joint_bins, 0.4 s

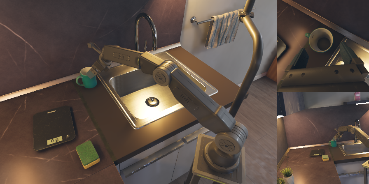R joints 19 59 41 23 41 -33, 684 -236 283, 69 3 -72, 4 -100 0, 94. Camera 166 493 899, 26 -70 -67, -94 -34 0

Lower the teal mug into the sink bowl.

128 131 126 133 125 122 255
